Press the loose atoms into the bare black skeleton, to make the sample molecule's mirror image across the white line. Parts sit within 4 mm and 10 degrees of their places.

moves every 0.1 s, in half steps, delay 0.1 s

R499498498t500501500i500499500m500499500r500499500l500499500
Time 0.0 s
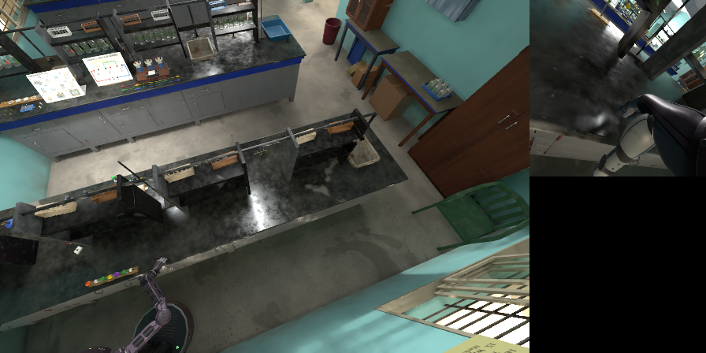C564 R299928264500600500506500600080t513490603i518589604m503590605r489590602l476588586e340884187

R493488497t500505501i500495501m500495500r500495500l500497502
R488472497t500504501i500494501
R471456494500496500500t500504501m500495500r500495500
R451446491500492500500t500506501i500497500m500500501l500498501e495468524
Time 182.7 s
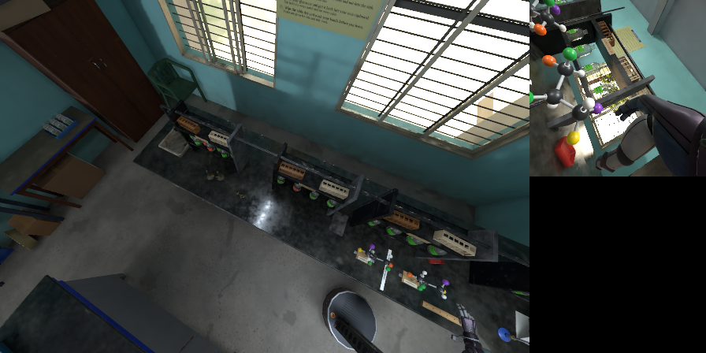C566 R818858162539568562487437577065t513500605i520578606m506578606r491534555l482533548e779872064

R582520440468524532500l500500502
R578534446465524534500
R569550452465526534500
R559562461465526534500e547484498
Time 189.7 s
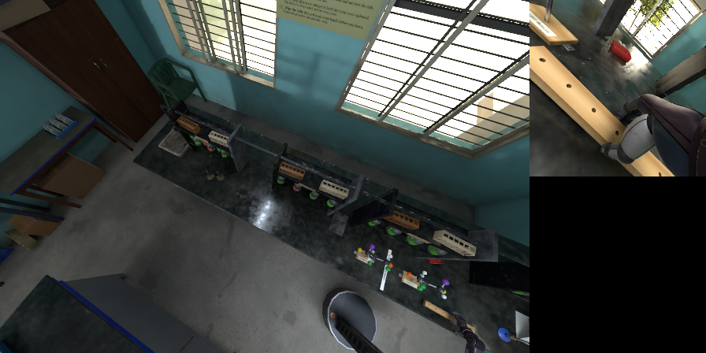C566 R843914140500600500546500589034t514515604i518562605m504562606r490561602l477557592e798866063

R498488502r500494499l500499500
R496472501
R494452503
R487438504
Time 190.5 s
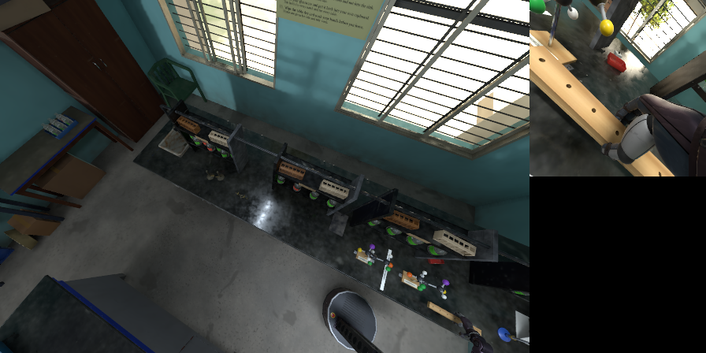C566 R837897142500600500545500589034t514515604i518562605m504562606r489561603l477557592e800865061

R424462524500480502500t499536486r501493498l501499500e538476487
R422474524500474502500e548470486
R429484521500474502500e537476495
R439490518500474502500e528482500
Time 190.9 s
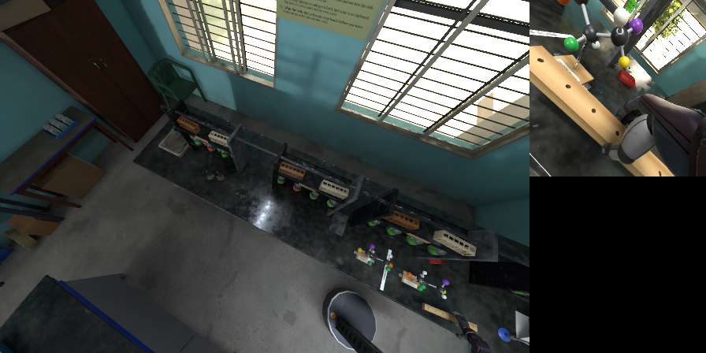C566 R823890146500600500532500595034t513515604i518562605m504562606r490561603l477557592e805862060

R456494514502480500500e524484501
R473496509500484500500e525484497
R485498504500490500500e519486496
hold
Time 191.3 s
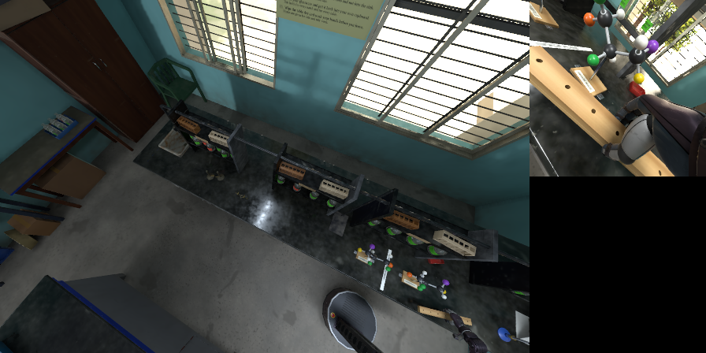C566 R815889149500600500520500598034t513515604i519561605m504562606r490561603l477557592e810858060

hold
hold
B498502502
B491506509
B480512519
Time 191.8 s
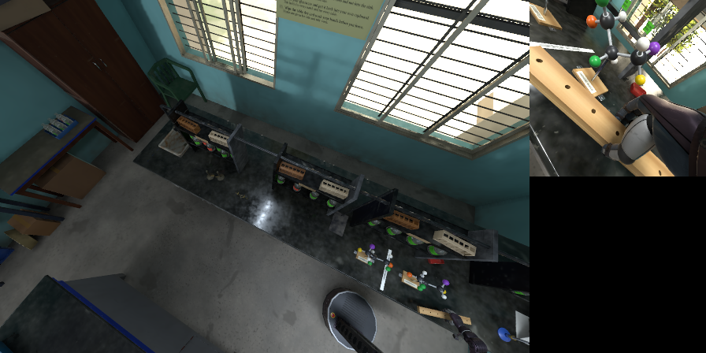C566 R815889149500600500518500598034t513515604i519561605m504562606r490561603l477557592e811857060

R492494499500500500500 B469518529
B460523538
B452528546
B447531551
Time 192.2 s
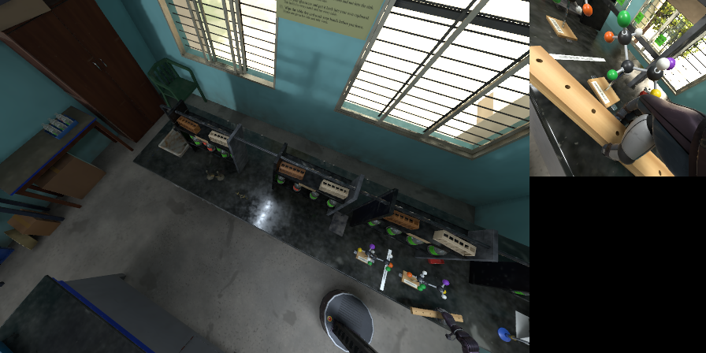C566 R802889150499600500512500599034t513515604i519561605m504562606r490561603l477557592e801857061

B443533555
B439534558
R498498498 B439534558
B442532555
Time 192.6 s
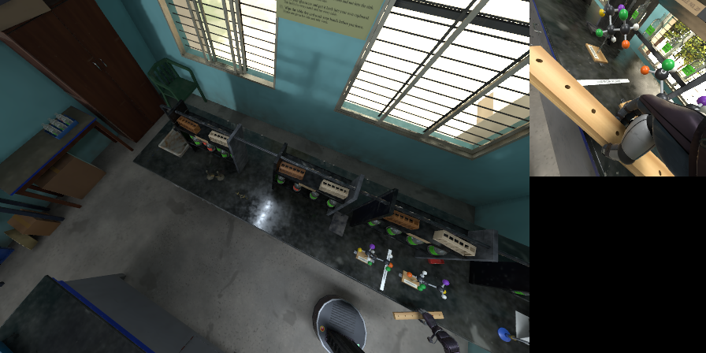C566 R764889148499600499496500600034t513515604i519561605m504562606r490561603l477557592e781857061

B447530550
B453527545
B462523537
B471518529
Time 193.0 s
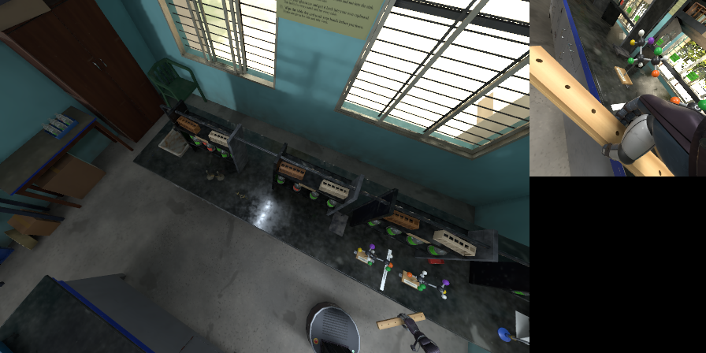C566 R733889140500600500481500598034t513515604i519561605m504562606r490561603l477557592e763857057

B482511518
B492505509
B501503506
B507505510
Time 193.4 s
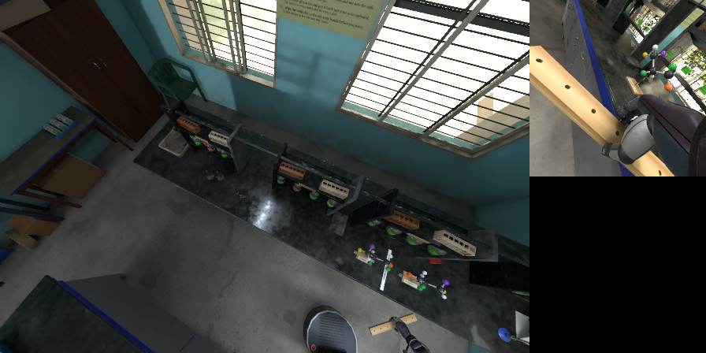C566 R720889136500600500475500597034t513515604i519561605m504562606r490561603l477557592e755857055

B512509519
B517514528
B522518537
B526522545
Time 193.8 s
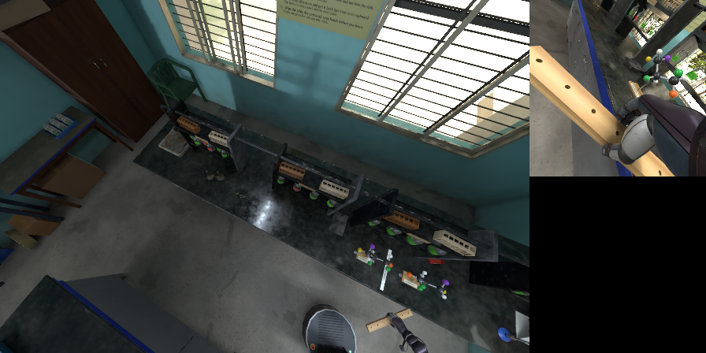C566 R714889144499600500471500596034t513515604i519561605m504562606r490561603l477557592e752857064

B530526552
B534530559
B536533564
B540536570
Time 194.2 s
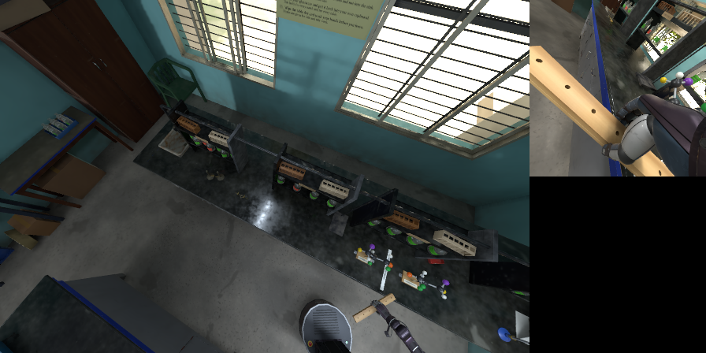C566 R690889163499600500457500590034t513515604i519561605m504562606r490561603l477557592e739857090

B543539576
B545540580
Rt501536487i498480494m500488496l501498499 B546542583
B548544586
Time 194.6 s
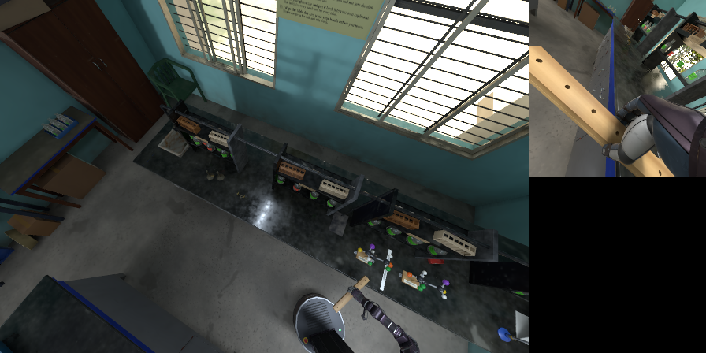C566 R651889185500600499439500579034t513515604i519561605m504562606r490561603l477557592e714857123

B549546588
B549546588
B549546588
B549546588
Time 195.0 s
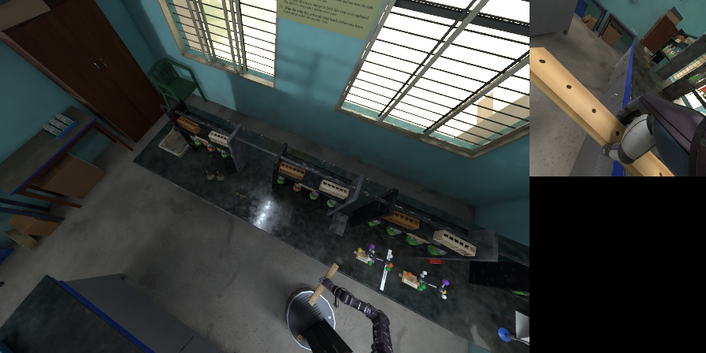C566 R600889199500600499422500562034t513515604i516562605m503561605r490561602l477556591e677857155

B548544586
B546543584
B545541580
Rr501494498l500499500 B543540576
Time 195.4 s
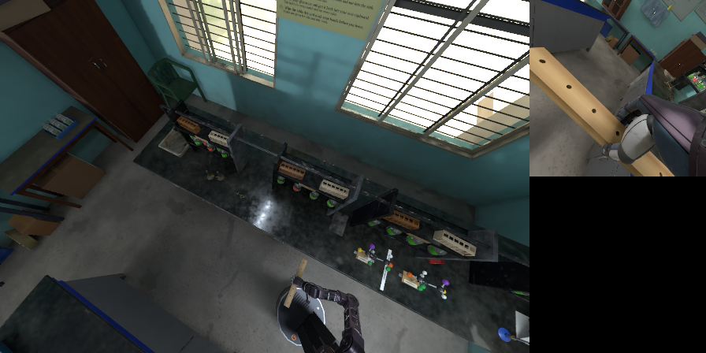C566 R548889201500600499409500541034t513515604i516562605m503561605r490561602l477556591e634857176

B540536570
B537533566
B534530560
B529526552
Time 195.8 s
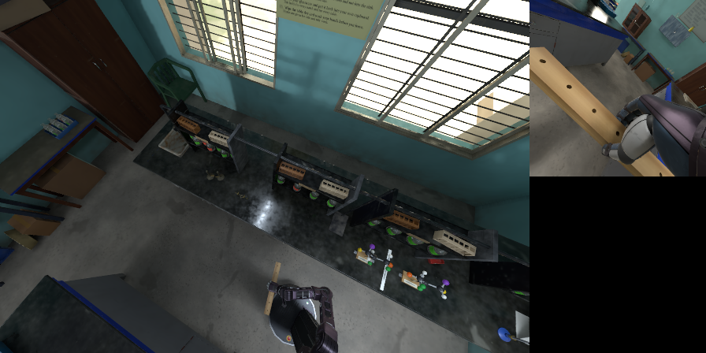C566 R505889191500600499402500522034t513515604i516562605m503561605r490561602l477556591e594857185

B526522545
B521518537
B517514529
B512510520
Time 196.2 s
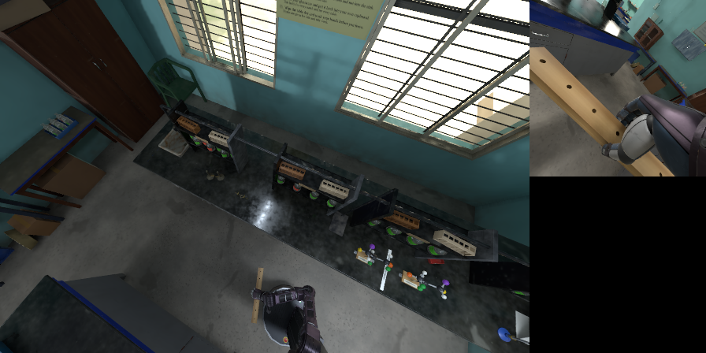C566 R479889181500600499400500508034t513515604i516562605m503561605r490561602l477556591e568857187

B507506512
B503502505
B504500501
B508499499
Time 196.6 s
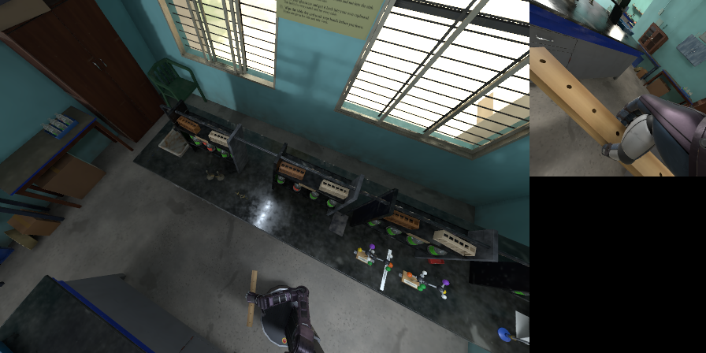C566 R471889177500600499400500504034t513515604i516562605m503561605r490561602l477556591e560857186

Rt500536487r500495499l499499500 B513499499
B518499500
B523499500
B528499500
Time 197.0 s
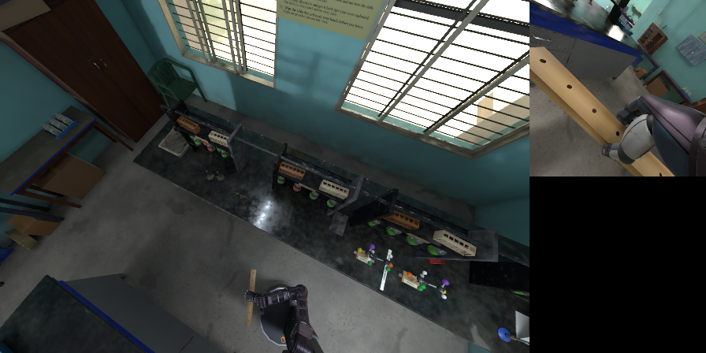C566 R468889179500600499400500504034t513515604i516562605m503561605r490561602l477556591e556857189

B532499500
B536499501
B541499500
B545499500
